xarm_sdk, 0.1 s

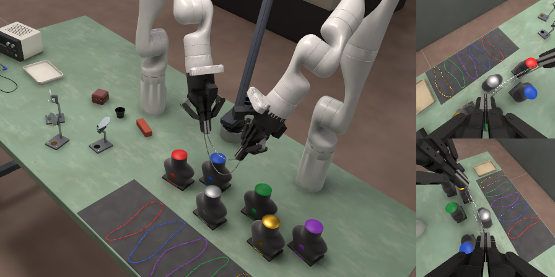R 336 65 280, 31 41 -86, 79 -61 -1, 1. L 369 202 278, 32 -31 -89, -73 -68 -3, 1. Camera 1208 551 1039, -68 -37 -63, -54 84 9
right.set_servo_cartesian([335.8, 64.9, 279.6, -179.6, -31.2, 52.1])
right.set_gripper_position(8)
left.set_servo_cartesian([368.7, 202.3, 278.1, -178.3, -26.7, -48.0])
left.set_gripper_position(14)

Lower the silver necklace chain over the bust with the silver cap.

right.set_servo_cartesian([321.7, 81.2, 278.3, -179.6, -31.3, 52.5])
right.set_gripper_position(0)
left.set_servo_cartesian([356.0, 219.1, 277.7, -178.6, -26.3, -50.6])
left.set_gripper_position(3)
